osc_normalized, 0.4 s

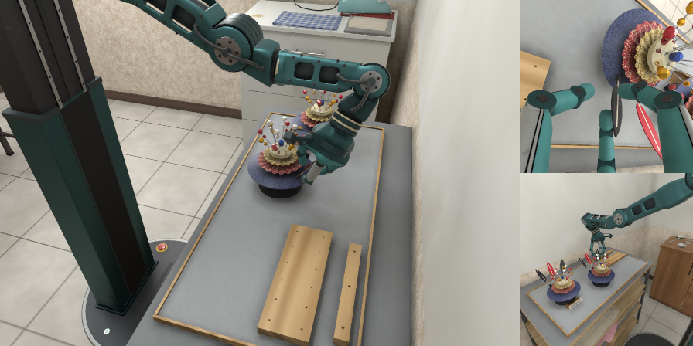R 540 -3 141, -36 28 -89, 13 96 24, 33, tips 0 -25 153, 21 12 152, -22 13 153. Base. Camera 638 -674 675, -24 74 -63, 95 30 -1

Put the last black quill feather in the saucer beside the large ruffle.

[0.012, -0.455, 0.192, 0.000, 0.000, 0.000, 0.05, 0.000, -0.095, 0.000, 0.088, 0.049, 0.000, -0.087, 0.048, 0.000, 0.000, 0.000, 0.000]
